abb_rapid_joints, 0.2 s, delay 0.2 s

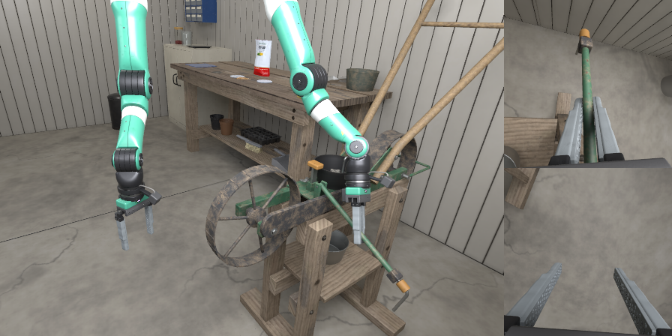R joints 0 2 54 0 -54 127, 230 -200 559, 3 0 -100, 79 -61 2, 80. L joints 40 23 34 -151 39 -17, 369 404 626, 47 -2 -88, 59 -74 33, 14. Torso joints 347. Base. Camera 996 12 1133, -90 13 -42, 13 99 4
T_ROB_R: MoveAbsJ [0.4,1.9,53.8,0.3,-54.3,126.8], vmax, fine, tool0;
T_ROB_R: g_MoveTo 80.0;
T_ROB_L: MoveAbsJ [39.6,23.0,34.0,-150.8,39.4,-17.3], vmax, fine, tool0;
T_ROB_L: g_MoveTo 14.0;
Set_torso [347.1];
Set_base [0.0,0.0,0.0];

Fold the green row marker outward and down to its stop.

T_ROB_R: MoveAbsJ [0.3,2.2,53.6,0.4,-54.2,126.8], vmax, fine, tool0;
T_ROB_L: MoveAbsJ [39.7,21.2,37.6,-151.7,40.3,-15.9], vmax, fine, tool0;
T_ROB_L: g_MoveTo 44.0;
Set_base [-0.1,-0.1,0.0];
